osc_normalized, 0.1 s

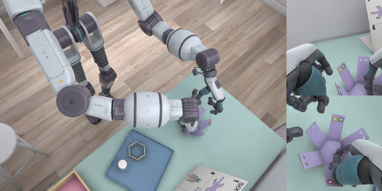R 686 69 857, -57 -3 -82, 79 24 -56, 0, tips 45 96 117, 40 137 148, 7 50 80. L 742 207 893, 9 -38 -92, -99 -11 -5, 34, tips 22 -21 139, 23 -96 141, 9 -54 93. Base. Camera 853 -400 1932, -31 35 -88, 68 73 6

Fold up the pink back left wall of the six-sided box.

[0.000, 0.000, 0.000, 0.000, 0.000, 0.000, 1.00, 0.000, 0.000, 0.000, 0.000, 0.000, 0.000, 0.000, 0.000, 0.000, -0.005, 0.008, 0.000, -0.012, 0.013, 0.002, 0.42, 0.000, 0.000, 0.000, 0.000, 0.000, 0.000, 0.000, 0.000, 0.000, 0.000, 0.000, 0.000]
